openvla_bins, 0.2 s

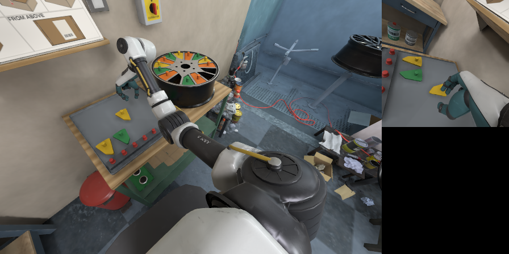R -285 -144 608, -5 60 80, -98 14 -17, 27, tips 15 26 124, 24 68 126, 6 68 125, -9 40 66, -21 39 60. Base. Head -40 49. Camera 1371, 6 -60 -80

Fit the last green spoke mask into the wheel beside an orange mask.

109 163 126 130 111 106 72 128 128 128 128 128 128 128 128 128 128 128 128 128 128 128 128 128 128 128 128
